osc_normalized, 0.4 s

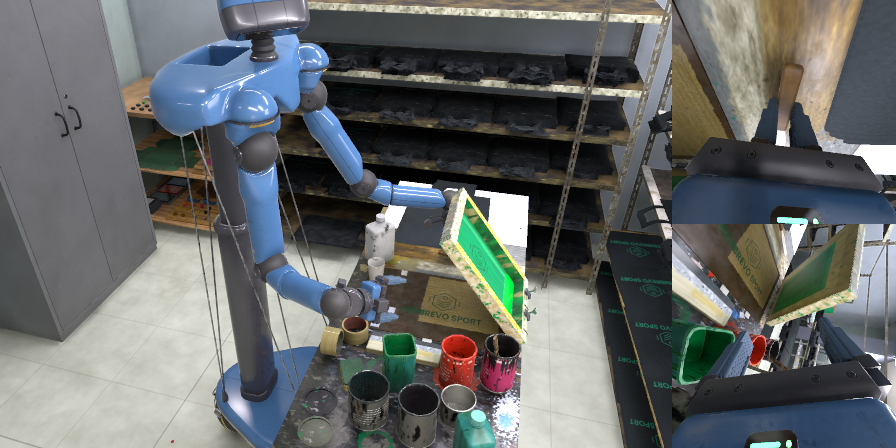R 468 -247 273, 55 74 -39, 10 41 91, 94. L 579 346 39, 16 -3 -99, 18 98 0, 21. Base. Camera 667 -1416 1255, -25 81 -53, 96 28 -2

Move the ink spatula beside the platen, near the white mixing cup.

[0.000, 0.000, 0.000, 0.000, 0.000, 0.000, -1.00, -0.217, -0.315, 0.005, 0.003, 0.010, -0.457, 0.99, 0.000, 0.000, 0.000]
